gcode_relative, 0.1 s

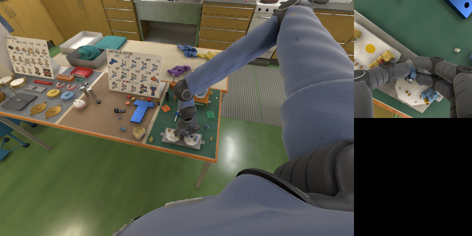R 542 -244 32, 13 -10 -99, 0 -99 10, 6, tips 0 -16 158, 15 9 159, -15 15 161. Base. Head -20 52. Camera 127 -32 773, 58 -21 -79, -34 -94 0

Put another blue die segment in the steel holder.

G91 G1 X0.0 Y0.0 Z0.0 A0.0 B0.0 C0.0 S9.8
M100 (thumb) 0.0 -1.1 0.0
M100 (index) 0.0 2.6 0.7
M100 (middle) 0.0 2.0 -0.1
